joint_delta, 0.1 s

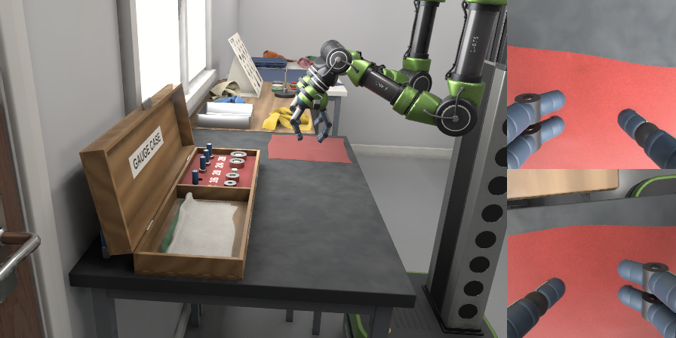R joints -25 -5 120 -16 -78 -157, 451 -84 66, -1 0 -100, -100 0 1, 42, tips 0 -30 146, 12 29 147, -12 29 146. L joints -24 -6 120 -15 -77 -158, 452 88 66, -1 0 -100, 100 0 -1, 43, tips 0 30 146, 12 -30 147, -12 -29 146. Torso joints 678. Base. Camera 551 1400 464, 5 -93 -36, -100 -7 3

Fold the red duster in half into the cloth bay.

R499496491499513504501t500499500i500500500m500500500 L500496490499513504499t500499499i500500500m500500500 B500500500
